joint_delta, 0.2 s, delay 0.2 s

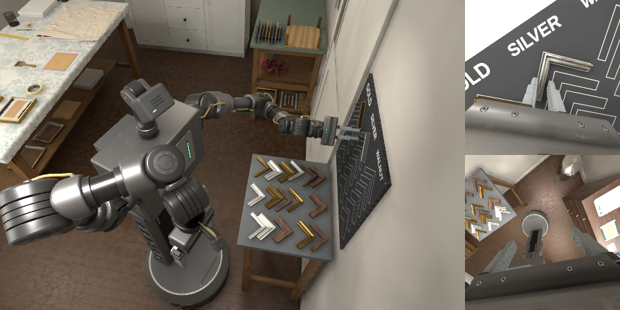R joints 163 25 -125 107 -77 61 158, 395 -233 1475, 0 0 -100, 0 -100 0, 110. L joints 29 57 -28 119 23 -44 -1, 645 446 1351, 97 15 18, 23 -67 -70, 20. Torso joints 900. Base. Camera 622 -438 2198, -31 53 -79, 87 49 -1

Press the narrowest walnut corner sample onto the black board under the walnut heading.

R499498499498500500498500 L452623477572347388769500 B500500500
